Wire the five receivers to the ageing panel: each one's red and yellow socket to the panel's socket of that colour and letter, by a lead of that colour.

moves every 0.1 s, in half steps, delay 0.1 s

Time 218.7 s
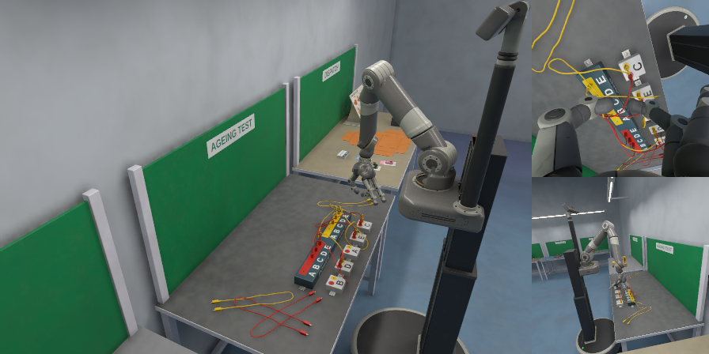C528 R611747657497600492557495418019t500478658i530625657m500520660r470624657e602592614

R524498583518504460500
R526504590520504455500e398586465
R527508592520504453500e402604470
R525518586520504455500e410620478
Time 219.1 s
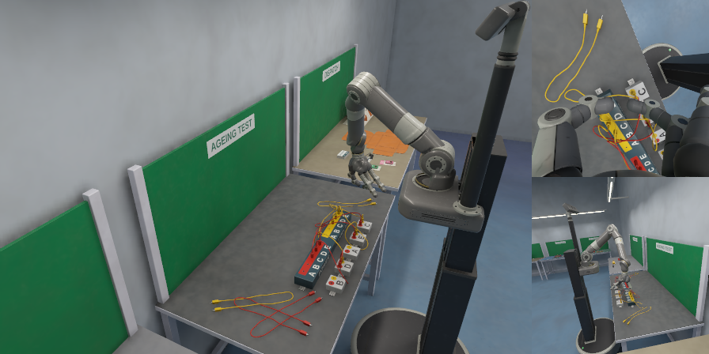C528 R617746675526596503551489415019t500478658i530625657m500520660r470624657e583609607

R523532579519504459500e423632487
R521540573518502462500
R522550569515502465500
R523562564515502466500
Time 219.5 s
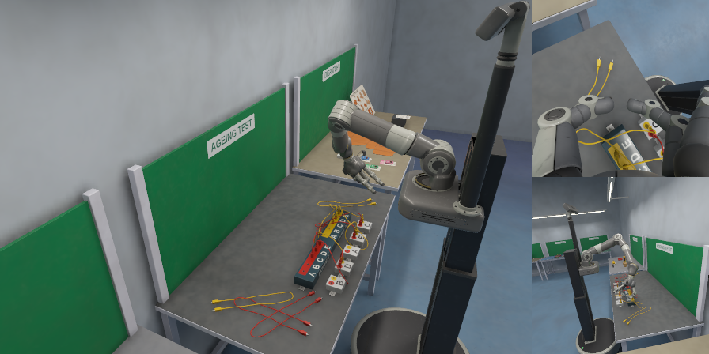C528 R622752692554583514545485412019t500478658i530625657m500520660r470624657e569638607

R522570562514502469500
R518584555513502473500
R518598549512502476500
R513598532508500483500
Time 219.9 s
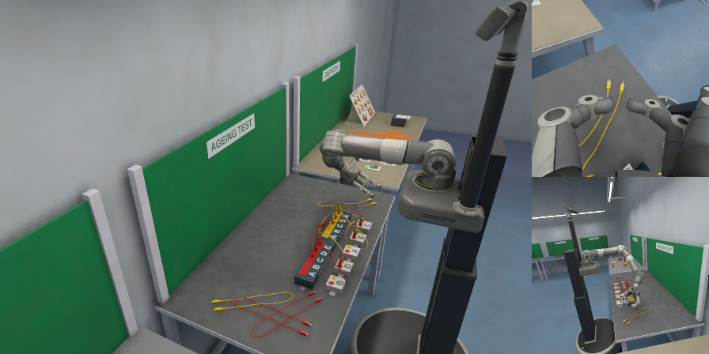C528 R626768705571568519539484409019t500478658i530625657m500520660r470624657e569670611

R508584514504500493500
R503558503
R504536499502498501500
R499516498
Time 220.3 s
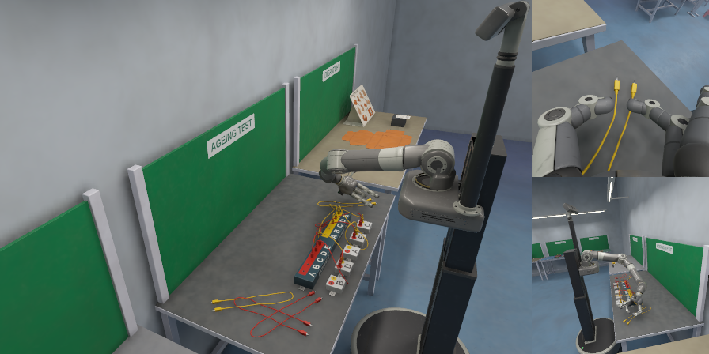C528 R628783709575563520538485409019t500478658i530625657m500520660r470624657e573683614

R498506499
R500500500
hold
hold
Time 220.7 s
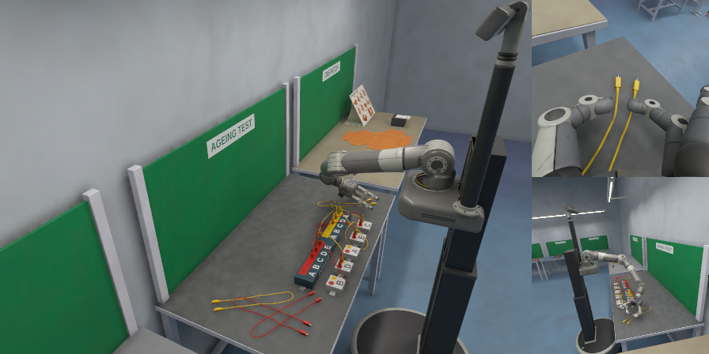C528 R628785708575563521539485409019t500478658i530625657m500520660r470624657e573683613

hold
R507502502e503494510
R514504506e505496511
R526510509500498500500
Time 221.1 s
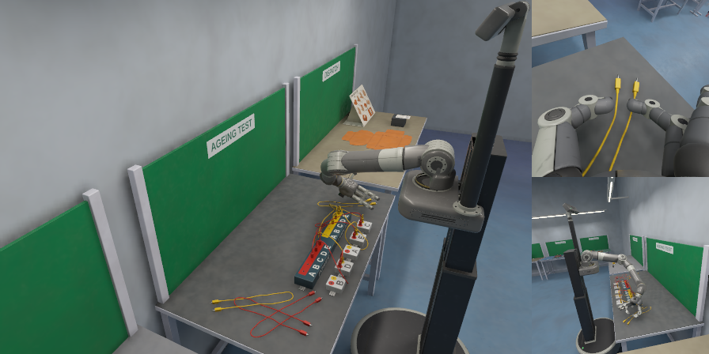C528 R629785709574563521539485409019t500478658i530625657m500520660r470624657e573683615

R535516513
R537520512
R532524511
R523526508498498501500
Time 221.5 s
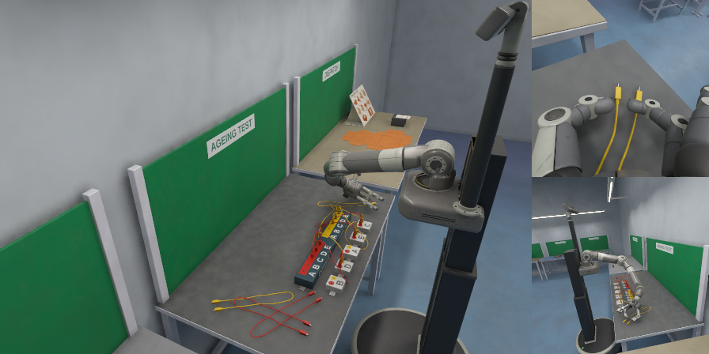C528 R637789712574563522539485409019t500478658i530625657m500520660r470624657e576687618

R512522505
R505516503
R502512499
hold
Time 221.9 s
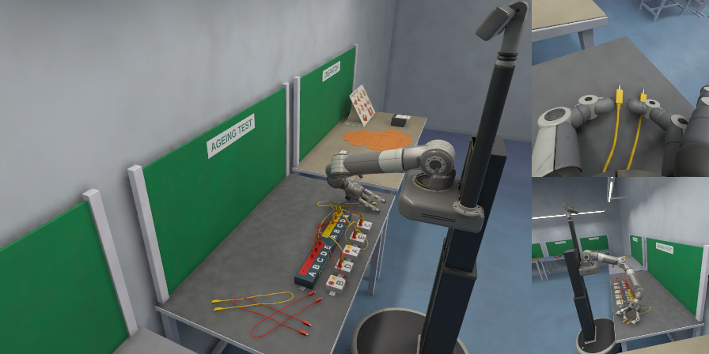C528 R639793713574563522540484410019t500478658i530625657m500520660r470624657e578689619

hold
R500500500
Rt500504500m500496500
Rm500495500
Rt500504500
Rt500504500m500495500
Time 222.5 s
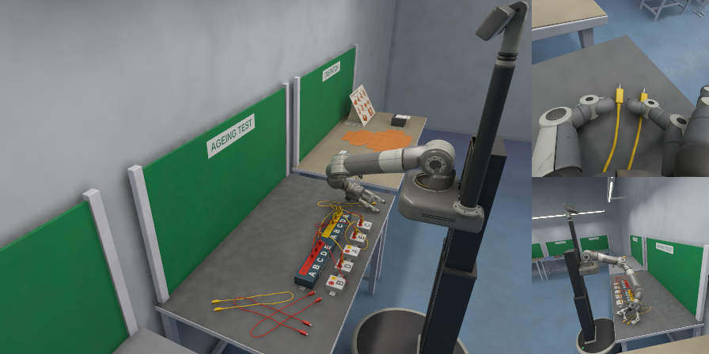C528 R639793713574563522540485410013t500481658i530625657m500517660r470624657e578689619

Rm500495500
Rt500503500m500495500
Rt500504500m500495500
Rt500502498i500499501m500496497r500499501
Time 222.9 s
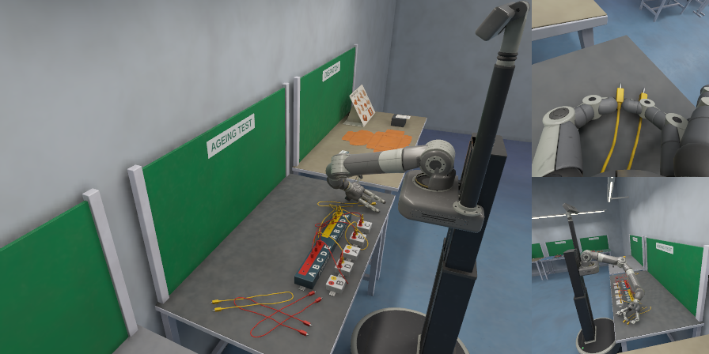C528 R639793713574563522540485410006t500483658i530625657m500513661r470624657e578689619

Ri500497503m500495497r500496503
Rt500504498i500496504m500494497r500495505
Rt500504498m500494497r500494505
R500498500t500505498i500497503m500493497r500494505
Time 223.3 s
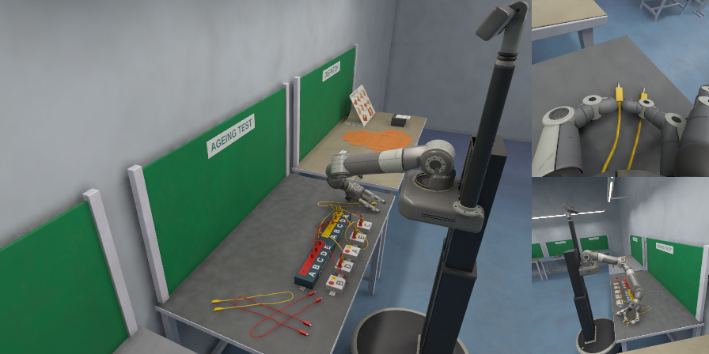C528 R639793712574563522540485410005t500484658i530622660m500512660r470622660e578689619

R500496500i500497502m500492496r500498502
R500488500
R500480500t500506497i500498501m500491495r500503498
R500472500
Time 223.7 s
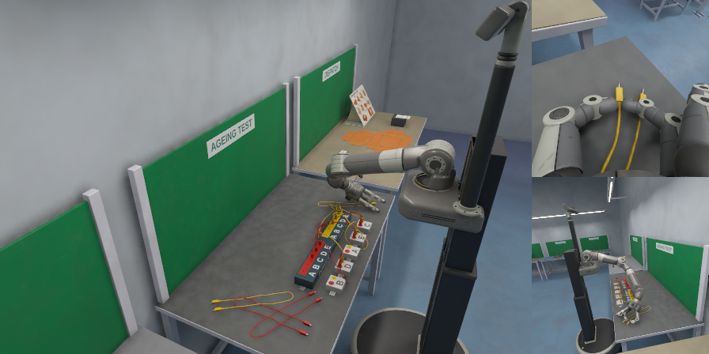C528 R639791713574564522540484410005t500484658i530615665m500512660r470617664e577688619

R500470500t500507496i500503498m500489494r500499500
R498480501
R500492500t500508495i500503497m500488493r500498502
Ri500501499m500487493r500494504
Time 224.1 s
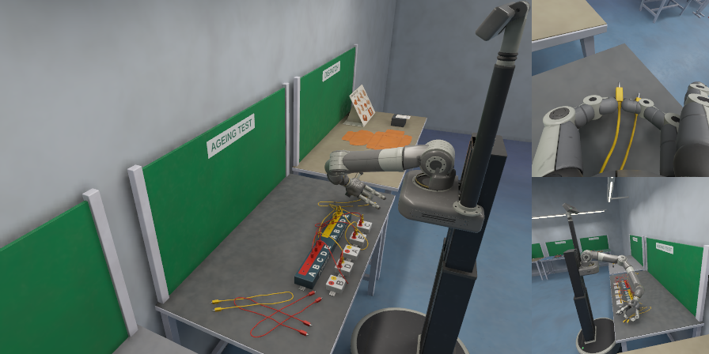C528 R638787712574564522540485410005t500484658i530615665m500512660r470616664e576684618

Rt500509495r500493505
Ri500502499m500486492r500495503
R500490500t500510494i500502499m500485491r500495503
R500478500t500511494i500501499m500484491r500494503
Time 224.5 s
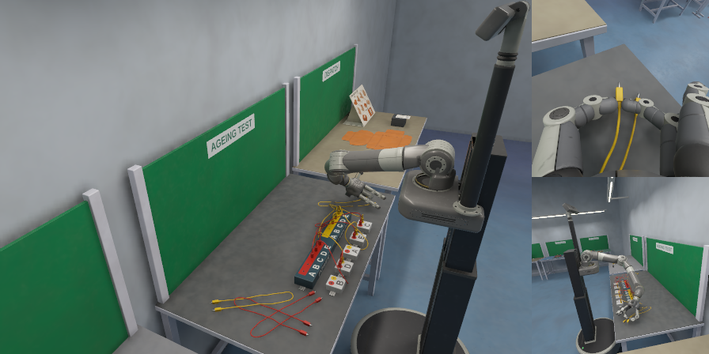C528 R639786712574563522540484410005t500484658i530613667m500512660r470610668e576684618

R498456499502500501500t500511493i500498501m500483490r500493504
R493436496503502503500i500497502r500492505
R472420489507506510500i500499501r500492504e473422479
R452412478513508517500i500501499m500484491r500493503e469402463
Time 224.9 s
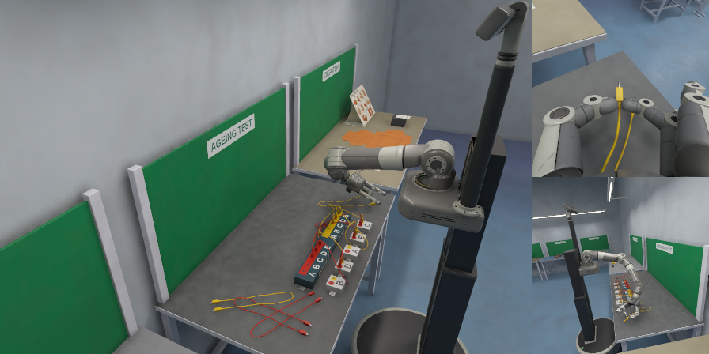C528 R637775712573565523540487409004t500484658i530607671m500512660r470602673e571673615

R428408467522512525500t500510494i500501499
R409406460528516532500r500497501
R399414452529518537500i500497502
R398422450529520542500i500495503m500485491
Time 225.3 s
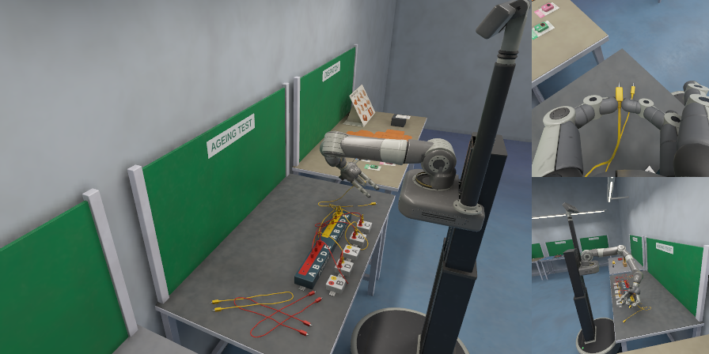C528 R620755704560575529531512406004t500484659i530608670m500512661r470596675e564649599

R401440452529520542500r500499501
R405462452527520542500i500498501
R407482452525520543500i500498501
R413494452524520541500e510448439
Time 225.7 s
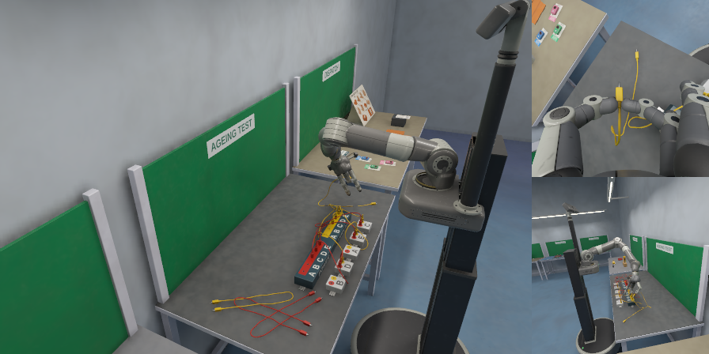C528 R598744693539584539508539408004t500484659i530603673m500512661r470595676e564632582

R418498453522520540500e511458445
R422500454520520540500
R427500455517520539500i500498501
R430502453515520537500
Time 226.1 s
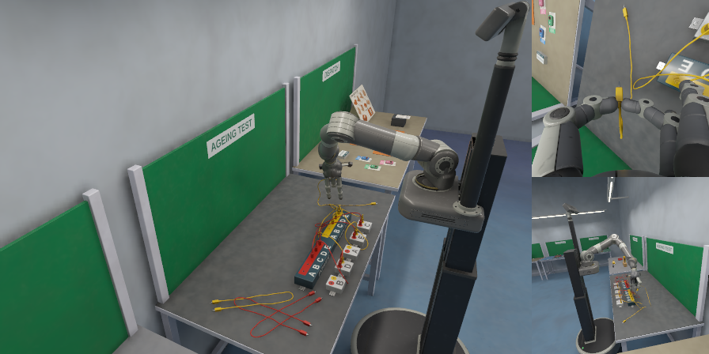C528 R579744683519585549480552417004t500484659i530602673m500512661r470595676e566624570

R435500454515522537500
R439500455512522536500
R444500456512522534500
R446500457510522535500
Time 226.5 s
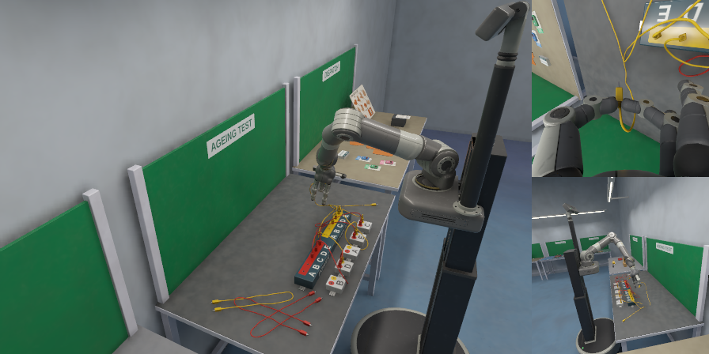C528 R565744673504583556452551428004t500484659i530601674m500512661r470595676e569619562

R450502456509524533500
R456500456507526531500e513478486
R458500454506526529500e517468501
R463498459506526529500e516470506
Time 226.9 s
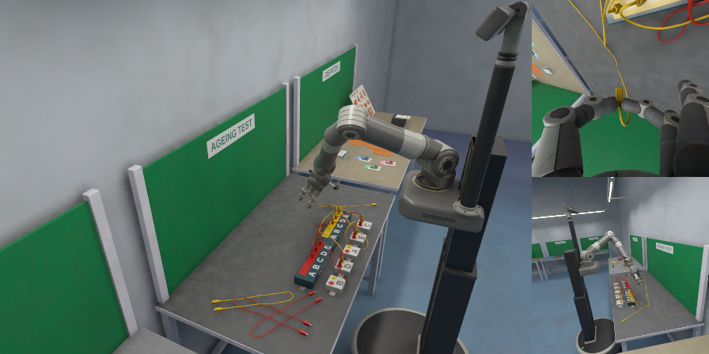C528 R554744663495579561428540443004t500484659i530601674m500512661r470595676e572614559

R468500455504532530500e513478496
R468498455504530528500e508488485
R475500457503528524500e506490492
R480502460500530523500e508486500
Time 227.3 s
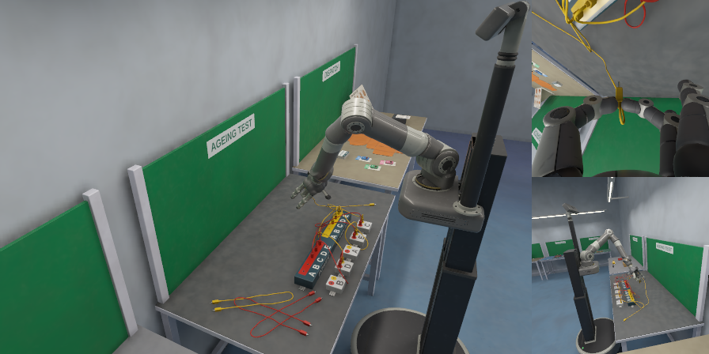C528 R548744654493576565411525462004t500484659i530601674m500512661r470594676e574610557

R487500462500532521500e507488502
R490500459502534520500e506490500
R492500459501534518500
R497502461501536516500
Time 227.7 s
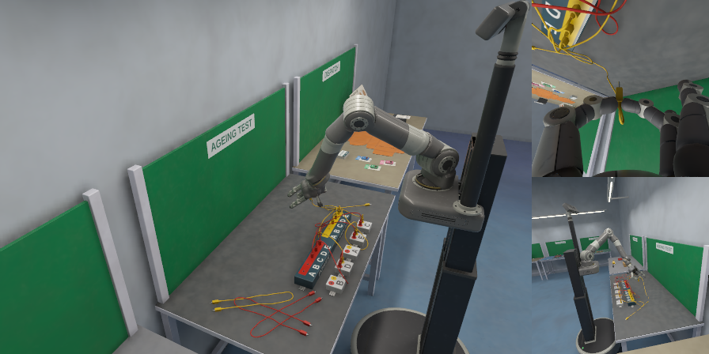C528 R545744645498574567401509487004t500484659i530601674m500512661r470594676e576608557

R504500463500538515500
R507500465498540513500
R510500464497542511500
R515500465499542511500
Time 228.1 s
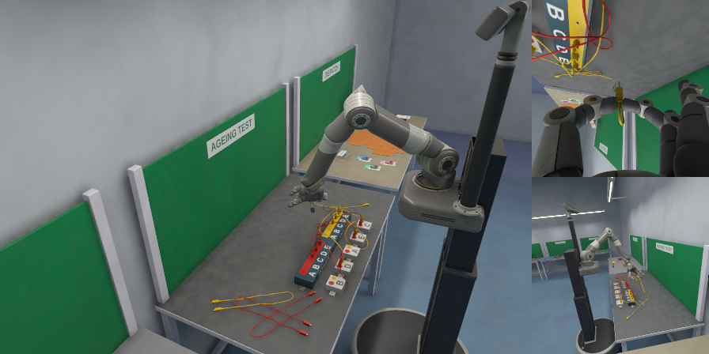C528 R546744637509575566401498516004t500484659i530601674m500512661r470594676e576606560

R522500467500544508500
R525500464499546504500
R530506466499548502500
R532514468498550501500
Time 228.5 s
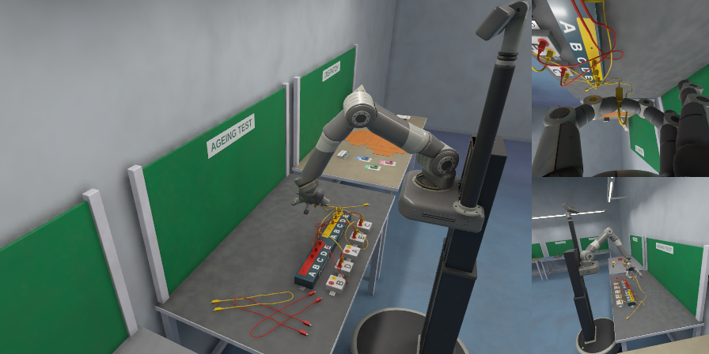C528 R552744629527576559413493549004t500484659i530601674m500512661r470594676e576607562

R533532472498550499500
R534552474499546496500
R532574480499536496500
R523588487499526498500
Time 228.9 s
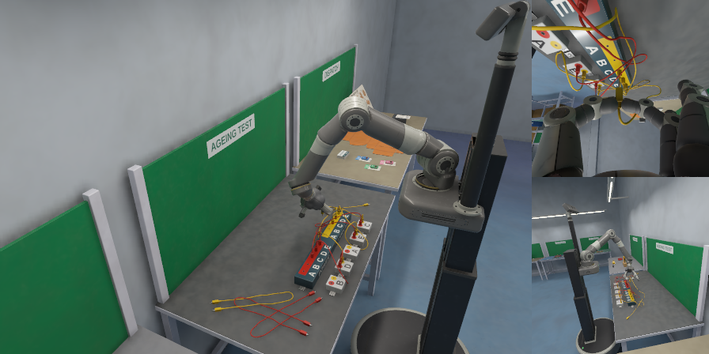C528 R560753622547576546435494576004t500484659i530601674m500512661r470594676e569617567

R514584492500516500500
R507572496498508501500
R502548499
R501528502
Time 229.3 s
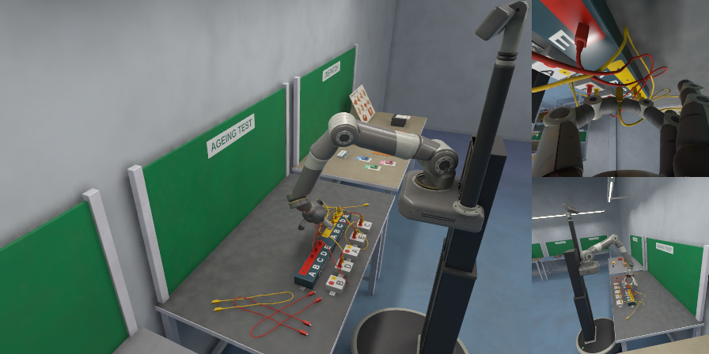C528 R563770620552575540444495583004t500484659i530601674m500512661r470594676e564630569

R498512501
R500504500
hold
hold
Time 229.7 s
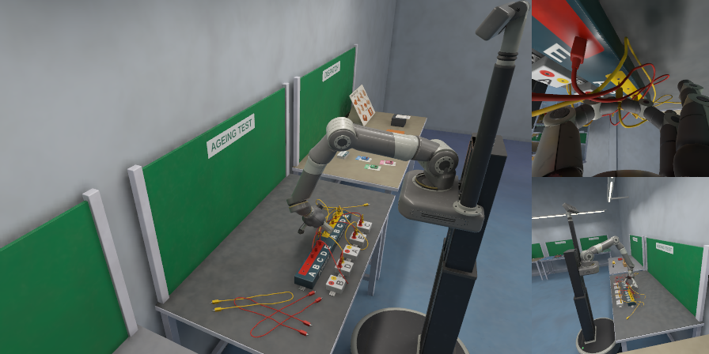C528 R562773621552576540444495583004t500484659i530601674m500512661r470594676e564632570

R502502499501502502500
R504504499
R502506501501502502500
R500506500
R500504500
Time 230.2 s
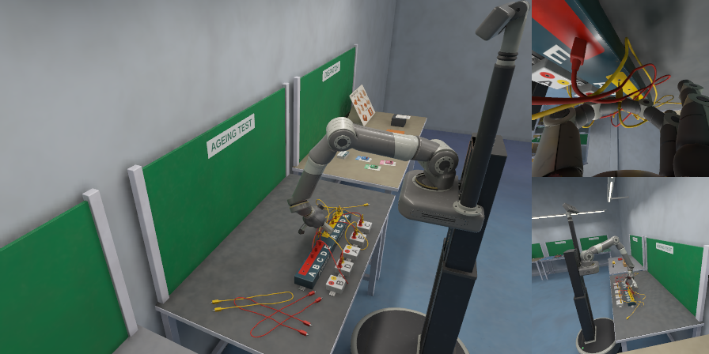C528 R563774621551576539445494583004t500484659i530601674m500512661r470594676e564632570

R500504500
R500504500
R500504500
hold
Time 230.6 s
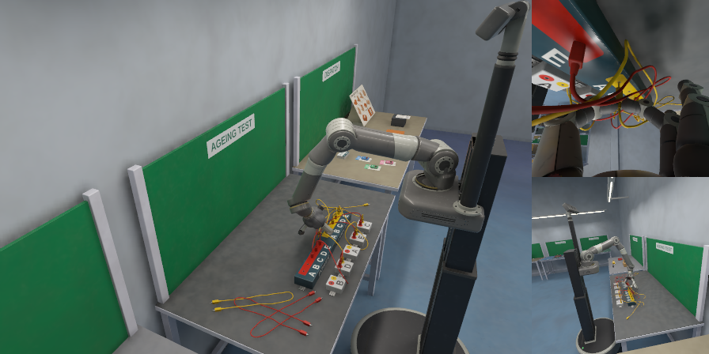C528 R563775620551576539445494583004t500484659i530601674m500512661r470594676e563633570

hold
hold
R500504500t500514491i500499500m500479486r500501499
Rt500515490m500477484
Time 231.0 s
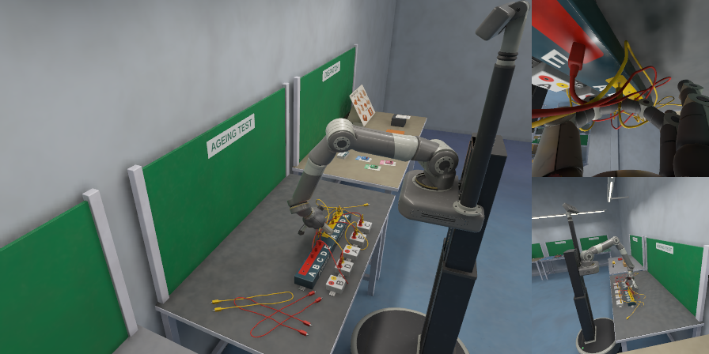C528 R563775620551576539445494583004t500484658i530600674m500512661r470594676e563633570

R502504501493498510500i500498500m500476484
R503502503486498523500t500516490i500497501
R503498503481498528500i500496502r500499501
R502498501482498530500
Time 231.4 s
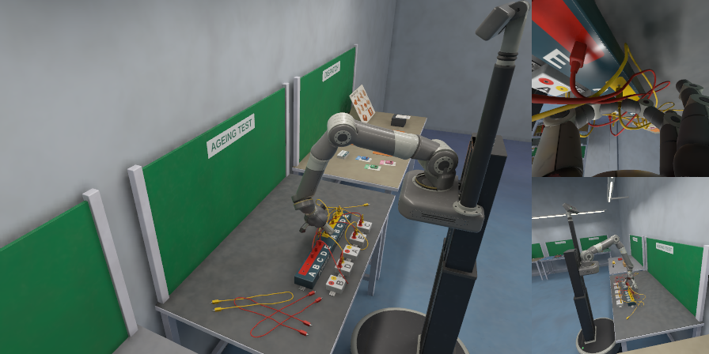C528 R563776621540586533445494583004t500484659i530597675m500512661r470595676e566625575

R502500501482498530500
R502500501482498526500
R501504502488498516500
R501508502496500507500
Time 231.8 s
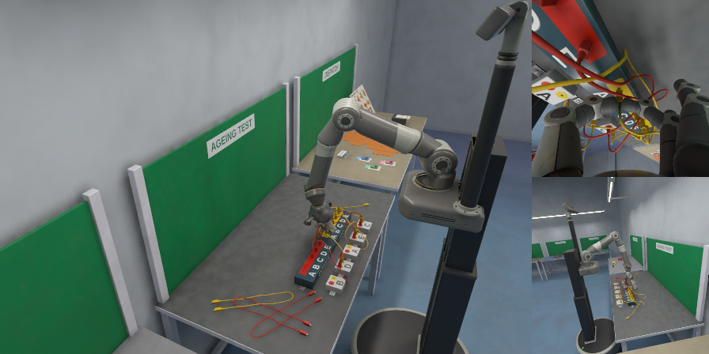C528 R563776621523595523445494583004t500484659i530595676m500512661r470594677e571617585

R498512499
R499514498
R502516501
R502518501
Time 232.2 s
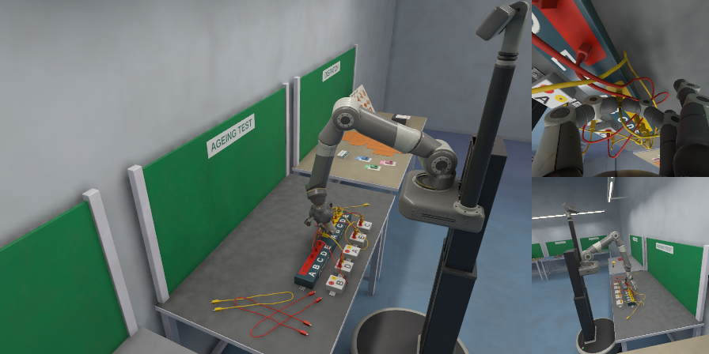C528 R563778621522595522445493583004t500484658i530595676m500512661r470594677e570618585

R502518501
R500518500
R501520502499500498500
hold
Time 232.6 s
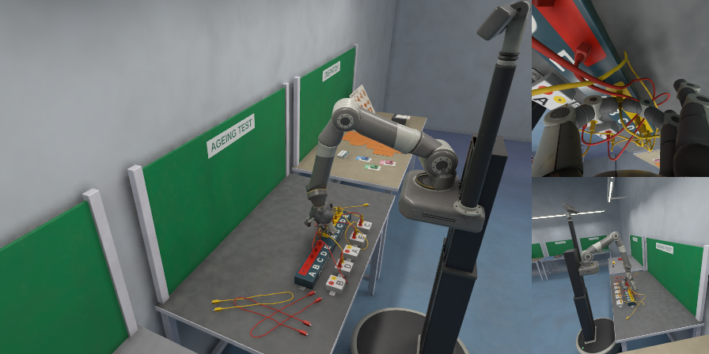C528 R563778621522595522445493583005t500484658i530595676m500513660r470594677e570619585

hold
R500512500
R500508500m500475485r500501500
R500504500t500511494i500507496m500482490r500508496
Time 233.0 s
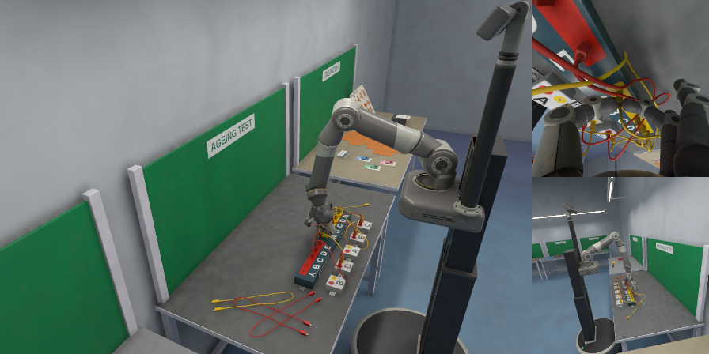C528 R563778621522595522445494583005t500484658i530595676m500512660r470595677e570618585

R500502500t500501498i500517491m500496497r500518490
R500500500t500495500i500528482m500506500r500528482
R500494500t500493500m500508500
R497480497i500514489m500509500
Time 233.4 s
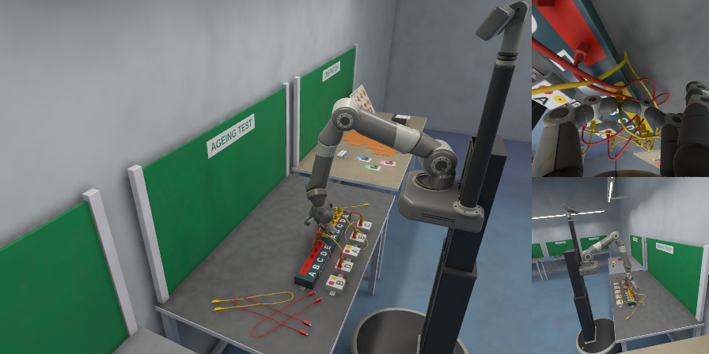C528 R563778621522595522445494583011t500482658i530619662m500515660r470620661e570618585

R496464493t500496500m500505500r500505495
R497444484t500499500m500501500e526450495
R501424475r500503497
R510406464r500505496
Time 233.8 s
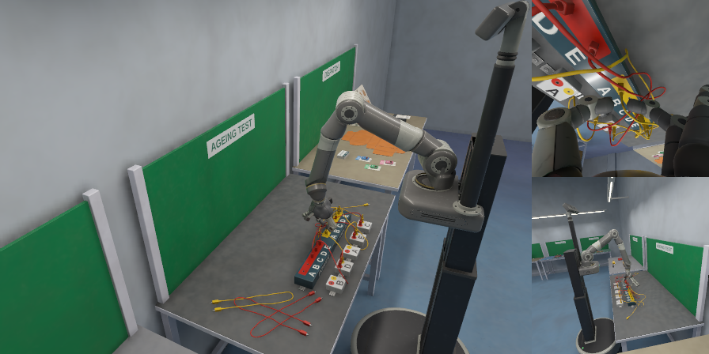C528 R562766617522595522445493583019t500478658i530624658m500520660r470621661e576607583

R518404455
R514434469r500504496
R505468490r500501499
R501480502
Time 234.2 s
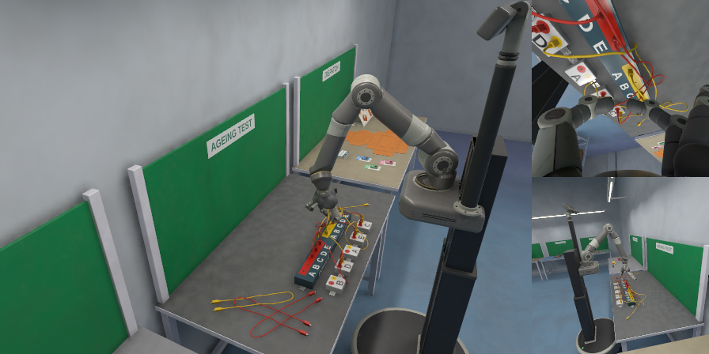C528 R565751611522595523445493583018t500478658i530624657m500519660r470625657e585594578

R502476506499496496500
R510476512496488495500
R515482523495480491500
R521494536494468485500
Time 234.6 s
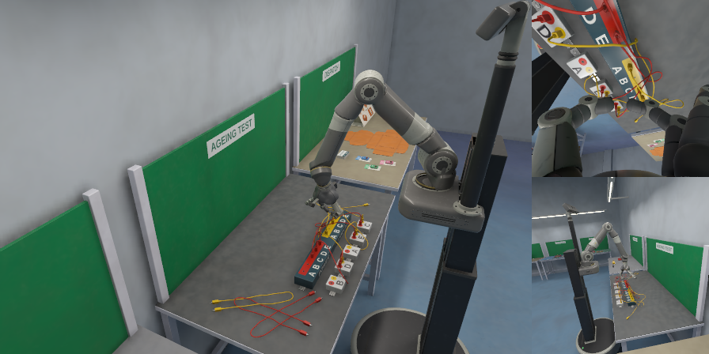C528 R567746614524594523437497578018t500478658i530624657m500519660r470625657e588591581

R526500547490460480500
R532500553487454477500
R535500557487450477500
R535502557485450475500
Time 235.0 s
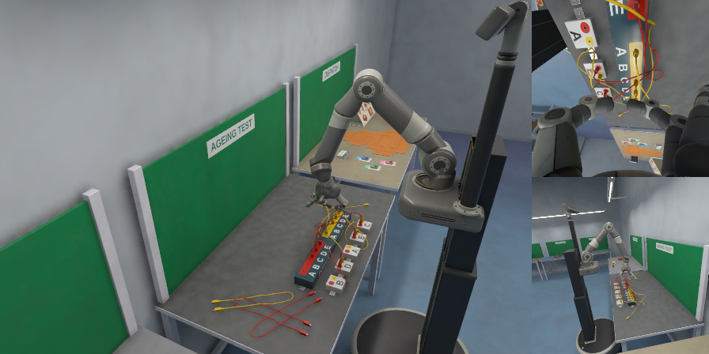C528 R574746625531592524416515552018t500478658i530624657m500519660r470625657e589592590

R535502557482450474500
R535500557480452474500
R535500557480452473500
R535500557478452473500
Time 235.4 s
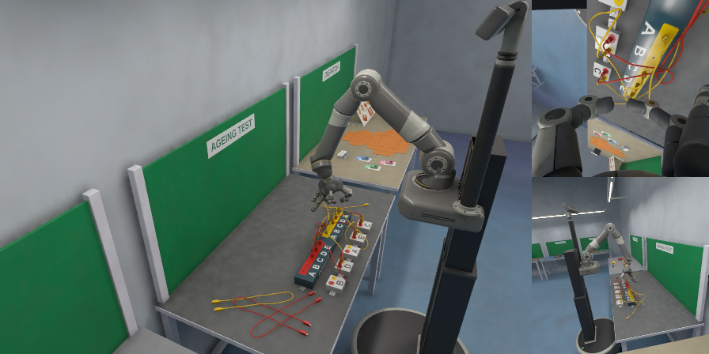C528 R582746638540588524409538514018t500478658i530624657m500519660r470625657e590595600

R533502557476454474500
R535502557473456472500
R537500556471456473500
R535500557469456473500
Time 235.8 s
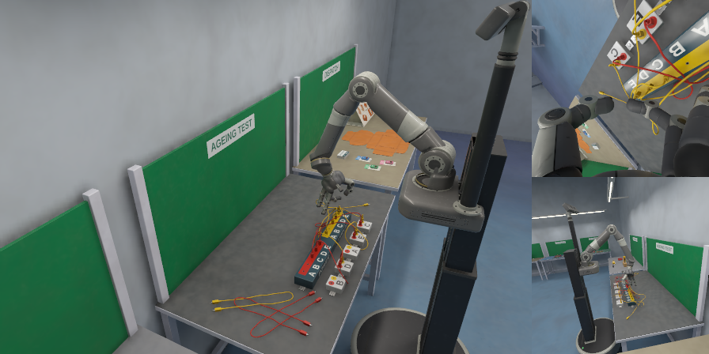C528 R589746650550584521420554474018t500478658i530624657m500519660r470625657e592600611

R535502557468456474500
R535502557468456474500
R536500558466458475500
R536500558464460477500
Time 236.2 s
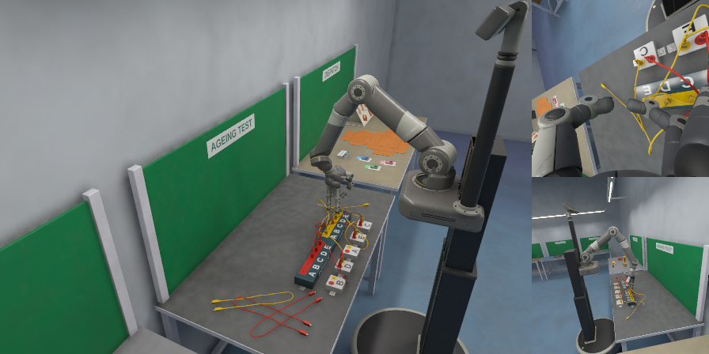C528 R597746663560578519447556437018t500478658i530624657m500519660r470625657e593605620

R535500557462460478500
R535500557462462478500
R535502557462462478500
R535506557461462480500
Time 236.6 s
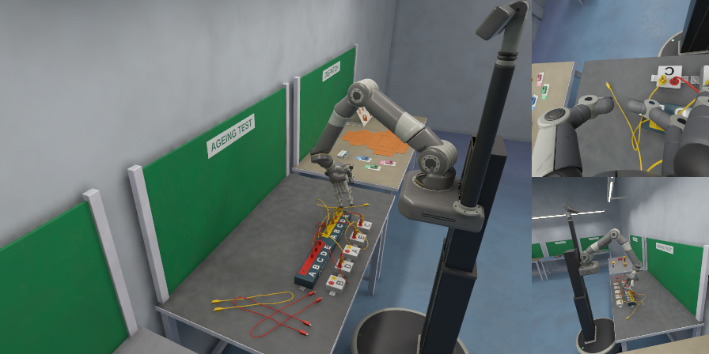C528 R605746675568572515478539411018t500478658i530624657m500519660r470625657e596612629

R536510558459464481500
R536526558460466482500
R535548557460468484500
R534570555461470486500
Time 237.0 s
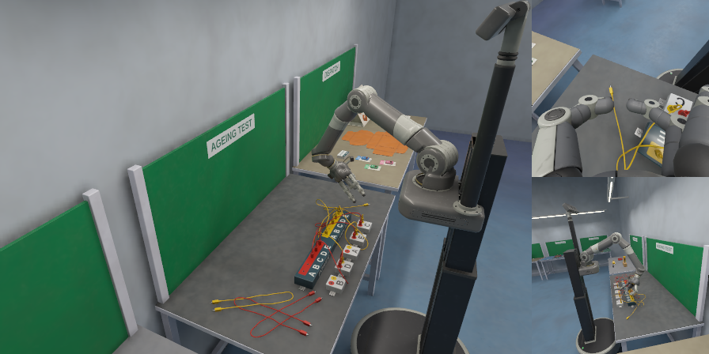C528 R613752688573567511506510401018t500478658i530624657m500519660r470625657e597623638

R533588549465472487500
R526598540473476491500e505604538
R517600529482482495500e506600529
R509588516491490498500
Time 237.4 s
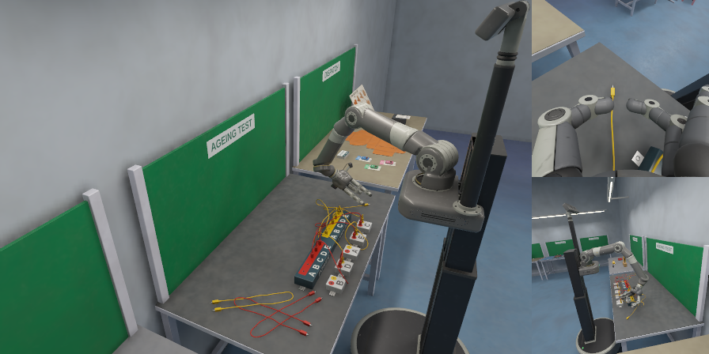C528 R619772697577563509522487403018t500478658i530624657m500519660r470625657e598646647

R504574505496496501500
R500550500
R500530500
R498514501
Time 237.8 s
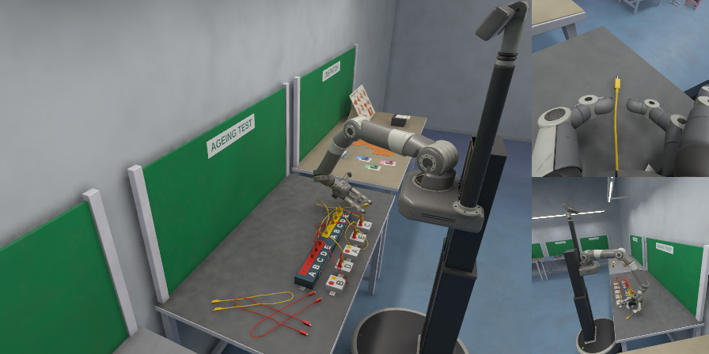C528 R620784698577563509524485404018t500478658i530624657m500519660r470625657e598658648

hold
hold
hold
R508500500500498500500
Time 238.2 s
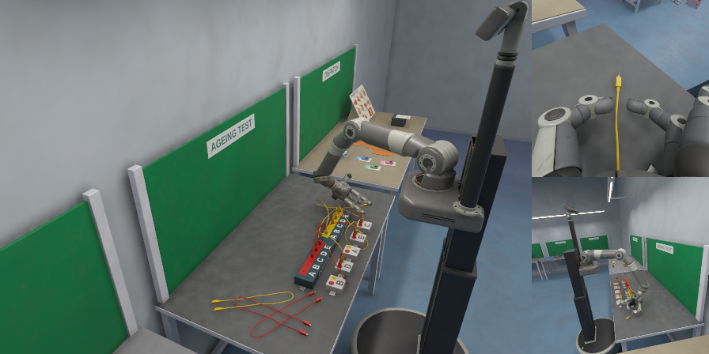C528 R619785698577564510524485404018t500478658i530624657m500519660r470625657e598658648

R517502501
R528508504
R538514508500498500500
R540520507
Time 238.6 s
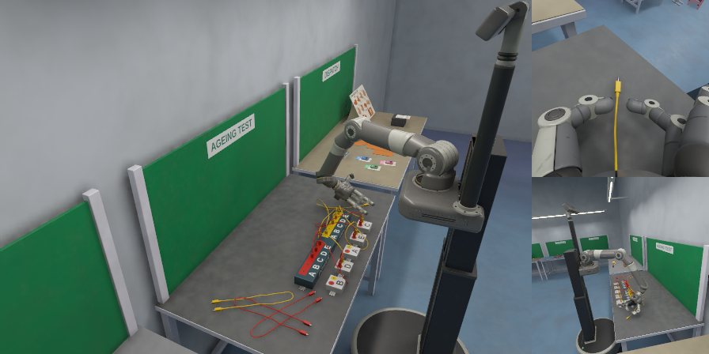C528 R625787699577563511525485404018t500478658i530624657m500519660r470625657e600658649

R533522507500498500500
R522524504
R513522502
R507516502
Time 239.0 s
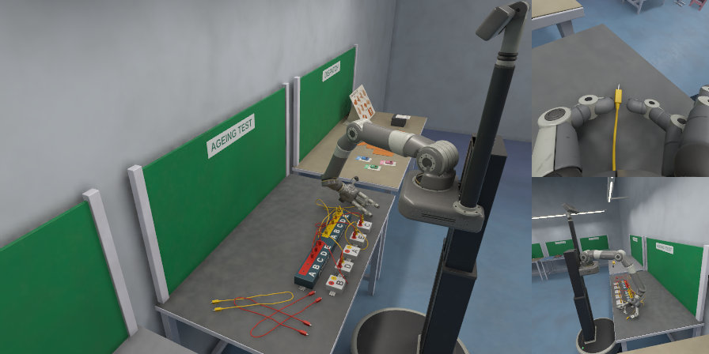C528 R630792700577563511526485405018t500478658i530624657m500519660r470625657e602662651

R502510501
R500506500
hold
hold
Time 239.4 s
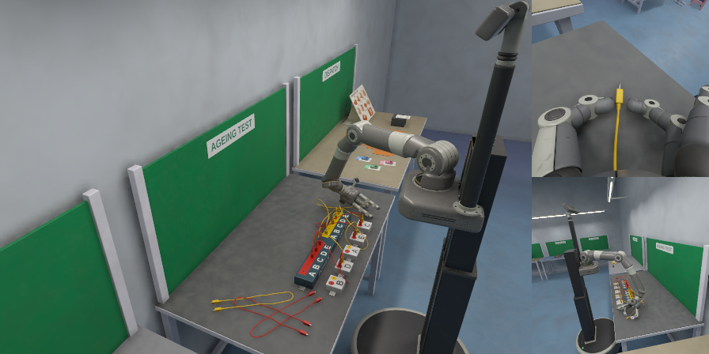C528 R631793700577563511526485405018t500478658i530624657m500519660r470625657e602663651

Rt500504500m500496500
Rt500505500m500495500
hold
Rt500504500m500495500
Rt500503500m500495500
